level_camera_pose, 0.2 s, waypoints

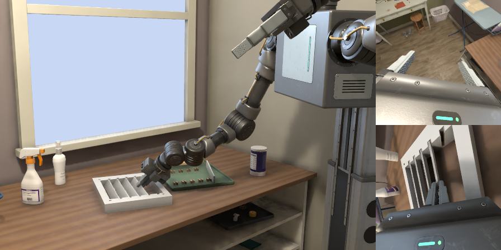R -180 596 1639, -64 71 28, 76 58 29, 5. L 108 21 807, -76 61 -23, -11 23 97, 110. Base. Camera 630, 0 21 98, 100 -1 0
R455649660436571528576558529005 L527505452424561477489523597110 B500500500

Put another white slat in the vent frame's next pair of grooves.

R455649660435571528576558529020
